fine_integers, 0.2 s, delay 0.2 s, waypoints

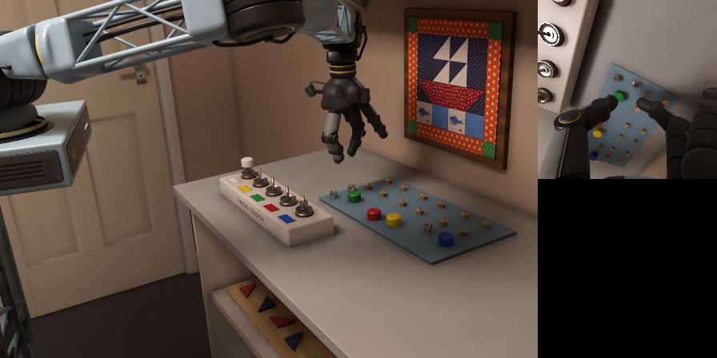R 744 169 122, -1 0 -100, 78 62 -1, 31, tips 0 -28 176, 30 121 160, 0 26 178, -30 124 157. Base. Camera 351 -1065 541, 15 93 -35, 98 -19 -8
74443,16906,12234,-13636,-28219,94,3090,0,-2823,17576,3034,12139,15996,0,2597,17761,-3034,12440,15723,0,0,0

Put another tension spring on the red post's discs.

76126,18497,7650,-13598,-28366,-30,3102,0,-2887,17560,3034,12599,15594,0,2605,17755,-3034,12491,15677,29,0,1
